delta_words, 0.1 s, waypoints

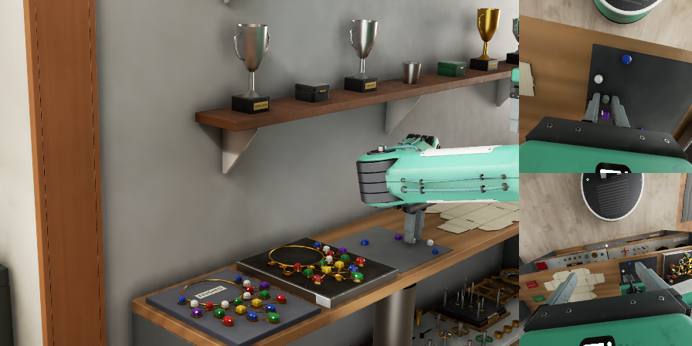R 588 359 1702, 0 100 0, -71 0 -71, 110. L 376 654 1788, -1 100 0, -70 0 -71, 22. Camera 671, 1 27 96, 100 -2 0

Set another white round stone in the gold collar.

R right 0 tipaway 0 L left 1 down 1 ccw 1 close 22
